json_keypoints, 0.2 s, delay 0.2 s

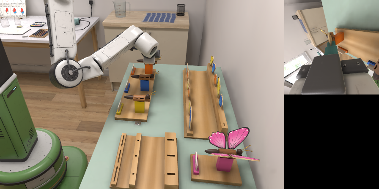R 649 164 125, 10 77 -63, -7 -63 -77, 2. Base. Camera 630 -910 638, -2 83 -56, 100 2 -2
{"arm": {"points": [637.5, 72.1, 201.4, 649.8, 171.1, 133.7, 648.3, 157.4, 116.9]}, "base": [0.0, 0.0, 0.000]}

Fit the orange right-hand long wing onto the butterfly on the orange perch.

{"arm": {"points": [634.4, 69.8, 195.7, 649.4, 174.7, 136.8, 646.8, 153.8, 109.2]}}
